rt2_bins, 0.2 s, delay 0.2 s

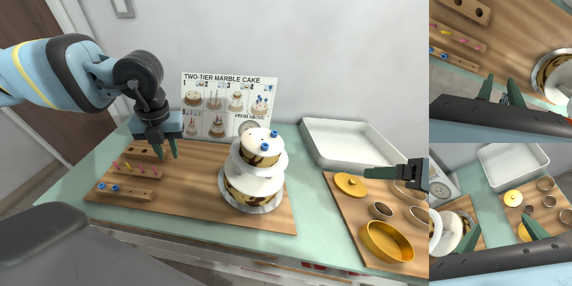R 477 -266 226, 60 0 -80, -1 -100 -1, 88. L 419 243 178, 1 -1 -100, 39 -92 1, 30. Base. Head 20 43. Camera 206 28 473, 69 25 -68, 34 -94 0

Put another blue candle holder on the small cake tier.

0 128 128 128 128 128 128 51 113 156 112 128 128 128 186 128 128 128 128 128
